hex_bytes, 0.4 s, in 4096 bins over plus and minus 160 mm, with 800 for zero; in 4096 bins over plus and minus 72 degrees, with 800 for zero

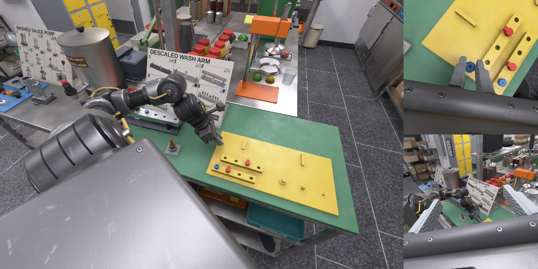R 203 51 108, -47 10 87, 86 -15 48, 110. L 72 549 450, 56 83 4, 8 -1 -100, 17. Base. Head 50 49. Camera 631, 0 75 66, 100 0 0

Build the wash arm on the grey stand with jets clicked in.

8008008008008008000006AB54D6488A26E76C7FFF800800800800800
